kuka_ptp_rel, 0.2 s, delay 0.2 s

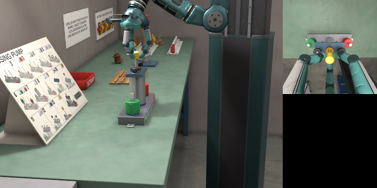R joints 68 0 124 33 -99 134, 251 -264 215, -1 0 -100, -99 16 1, 17, tips 0 -17 151, 14 8 152, -14 8 152. Torso joints 837. Base. Camera 1391 440 477, -82 -49 -29, -51 86 -3

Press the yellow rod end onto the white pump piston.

PTP_REL {A1 -0.12, A2 0.13, A3 -0.08, A4 -0.06, A5 -0.02, A6 0.11}
GRIP(3.2)
SET_thumb({thumb_x 0.0, thumb_y -18.1, thumb_z 9.7})
SET_index({index_x 22.1, index_y 12.5, index_z 16.3})
SET_middle({middle_x -21.9, middle_y 13.5, middle_z 16.3})
